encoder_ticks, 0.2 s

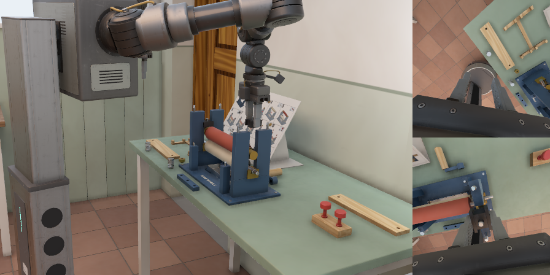R joints 110 46 -118 120 -71 3 -7, 460 -316 255, 4 0 -100, -19 -98 0, 33. L joints 126 49 -123 129 -72 15 14, 417 332 323, 0 0 -100, 48 -88 0, 43. Torso joints 840. Base. Camera -504 -1303 582, 60 76 -27, 79 -61 3
3301,2569,709,3419,1236,2086,1968,33,3478,2609,650,3518,1228,2214,2208,43,840,0,0,2048

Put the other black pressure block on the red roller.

3294,2568,691,3412,1257,2077,1966,21,3479,2609,650,3519,1228,2215,2209,43,839,0,0,2048
